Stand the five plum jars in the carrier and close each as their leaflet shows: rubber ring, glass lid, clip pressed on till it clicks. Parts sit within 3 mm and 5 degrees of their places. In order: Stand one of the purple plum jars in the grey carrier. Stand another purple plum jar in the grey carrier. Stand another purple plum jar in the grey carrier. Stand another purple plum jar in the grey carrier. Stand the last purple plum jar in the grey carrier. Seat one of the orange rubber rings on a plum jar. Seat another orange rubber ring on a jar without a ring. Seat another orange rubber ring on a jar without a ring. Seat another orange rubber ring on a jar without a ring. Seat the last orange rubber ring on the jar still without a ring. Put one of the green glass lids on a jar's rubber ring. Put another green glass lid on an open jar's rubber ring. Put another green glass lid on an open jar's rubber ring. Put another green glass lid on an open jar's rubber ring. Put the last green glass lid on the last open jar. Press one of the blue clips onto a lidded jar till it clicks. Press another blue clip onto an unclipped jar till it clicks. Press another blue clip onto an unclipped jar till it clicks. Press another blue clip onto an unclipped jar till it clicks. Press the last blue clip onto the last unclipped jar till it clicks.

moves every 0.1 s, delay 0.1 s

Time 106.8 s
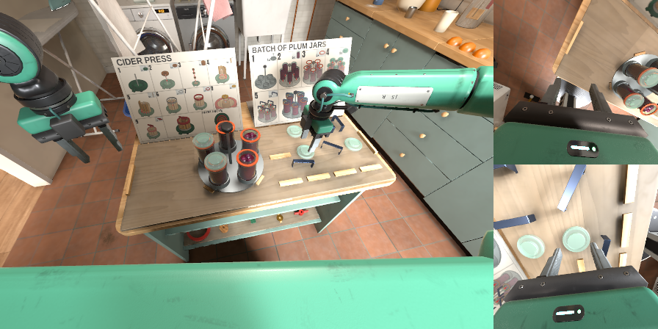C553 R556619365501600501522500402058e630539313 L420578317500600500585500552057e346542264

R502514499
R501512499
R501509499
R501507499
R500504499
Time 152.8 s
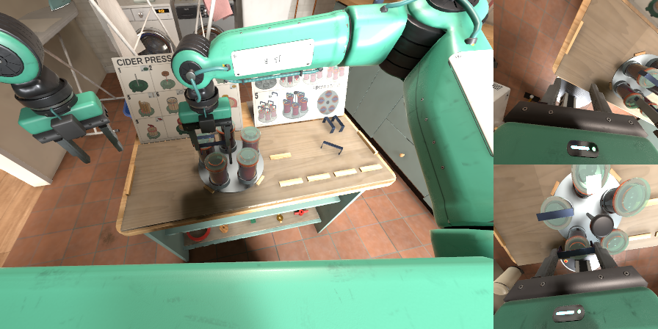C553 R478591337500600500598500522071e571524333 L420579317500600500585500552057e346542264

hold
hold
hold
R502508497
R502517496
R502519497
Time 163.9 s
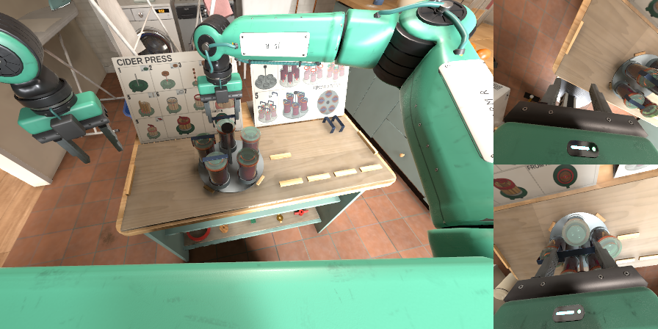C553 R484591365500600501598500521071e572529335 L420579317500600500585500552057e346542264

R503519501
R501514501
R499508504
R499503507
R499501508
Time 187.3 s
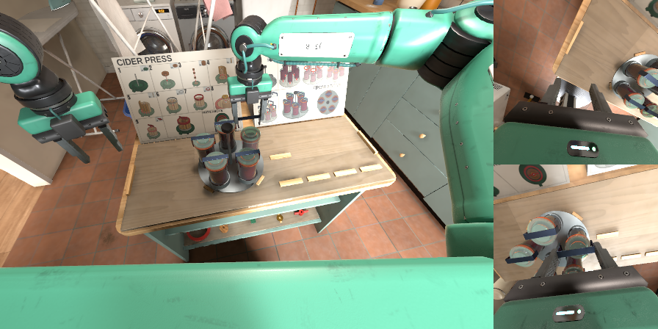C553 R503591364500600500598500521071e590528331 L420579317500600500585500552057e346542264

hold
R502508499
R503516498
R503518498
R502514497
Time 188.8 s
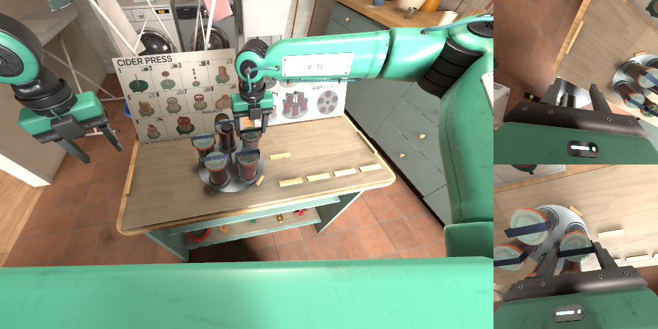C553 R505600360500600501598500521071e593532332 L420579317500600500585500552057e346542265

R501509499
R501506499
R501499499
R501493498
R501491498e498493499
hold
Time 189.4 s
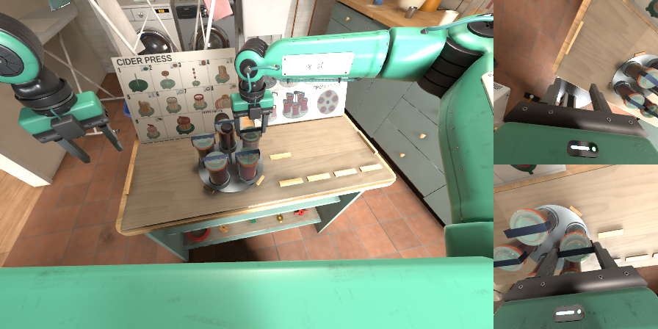C553 R505600360500600500598500521071e593532331 L420579317500600500585500552057e346542264

R501495498
hold
hold
R501502499
R501506499
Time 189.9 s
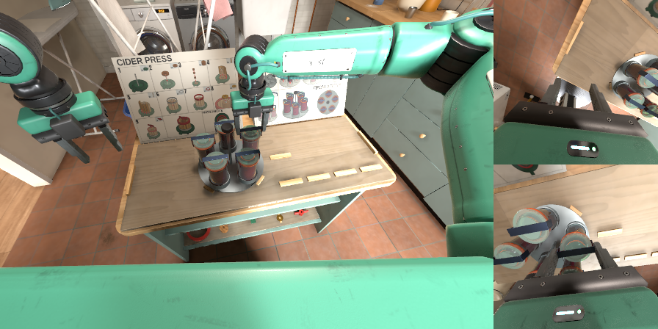C553 R505598360500600500598500521071e593530331 L420579317500600500585500552057e346542264

hold
R501500499500500500510
R501500499
hold
hold
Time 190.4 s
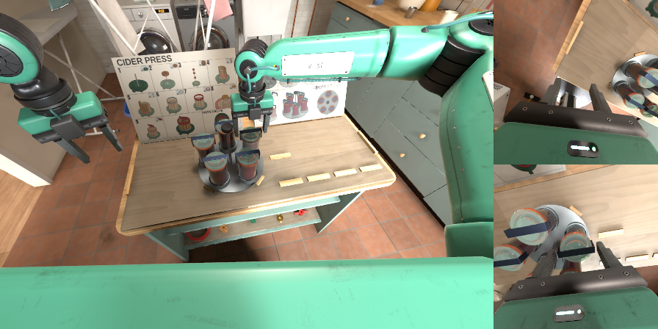C553 R505600360500600500598500521081e593531332 L420579317500600500585500552057e346542264

R502497499
R502486499
R502471499
R505458497
R512452493
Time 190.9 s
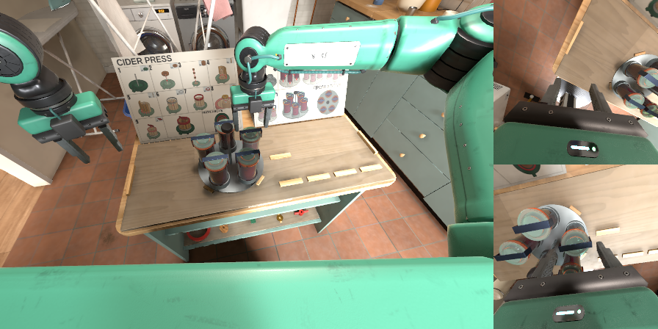C553 R505592360500600500598500521081e593529331 L420579317500600500585500552057e346542264

R526460485e524480485
R538472478
R539481478
R532487482
R521493488
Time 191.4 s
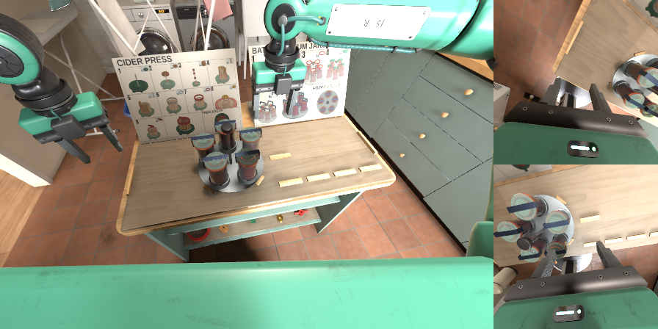C553 R520576352500600501598500521081e607520323 L420579317500600500585500552057e346542264

R512496492
R506498496
hold
hold
hold
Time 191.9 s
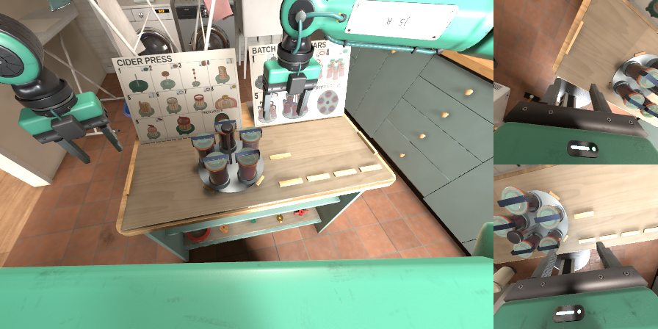C553 R525575349500600500598500521081e613520319 L420579317500600500585500552057e346542264

hold
hold
hold
hold
hold
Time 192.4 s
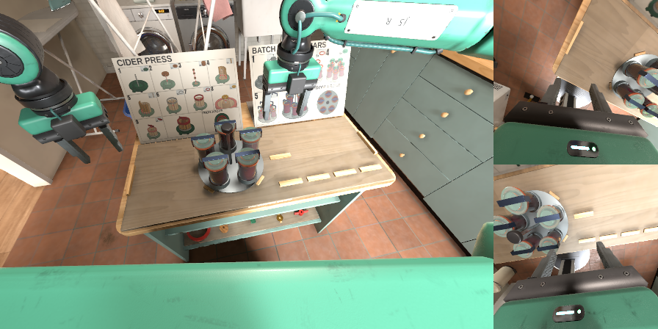C553 R525575349500600500598500521081e613520319 L420579317500600500585500552057e346542264

hold
hold
hold
hold
hold
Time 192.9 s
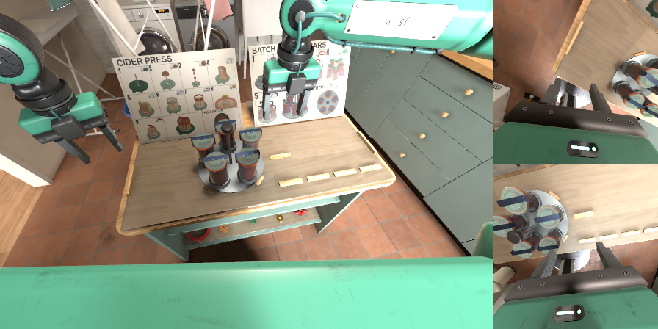C553 R525575349500600500598500521081e613520319 L420579317500600500585500552057e346542264

done
